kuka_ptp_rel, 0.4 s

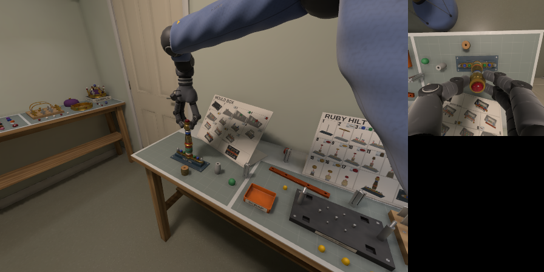R joints 131 1 -124 78 -68 47 111, 823 100 1064, -1 0 -100, 62 79 -1, 26, tips 0 -24 176, 15 24 177, -15 25 177. Torso joints 521. Base. Head 2 28. Camera 147 1 1365, 88 3 -47, 3 -100 0

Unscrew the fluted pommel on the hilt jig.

PTP_REL {A1 3.56, A2 -1.99, A3 -6.62, A4 1.62, A5 9.58, A6 3.91, A7 -40.45}
GRIP(10.8)
